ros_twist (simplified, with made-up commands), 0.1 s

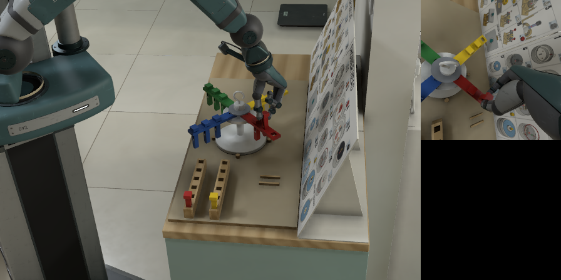R 260 524 146, 13 -34 -93, 1 94 -34, 4, tips 15 33 124, 16 61 125, 6 44 63. Base. Camera 1385 -233 1061, -71 38 -59, 51 86 -6

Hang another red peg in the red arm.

twist: {linear: {x: 0.010, y: -0.002, z: -0.070}, angular: {x: 0.00, y: 0.00, z: 0.00}}
gripper: {position: 0.000}
thumb: {thumb_x: 0.000, thumb_y: 0.000, thumb_z: 0.000}
index: {index_x: 0.000, index_y: 0.000, index_z: 0.000}
middle: {middle_x: 0.000, middle_y: 0.000, middle_z: 0.000}
cmd_vel: {linear: {x: 0.000, y: 0.000}, angular: {z: 0.00}}
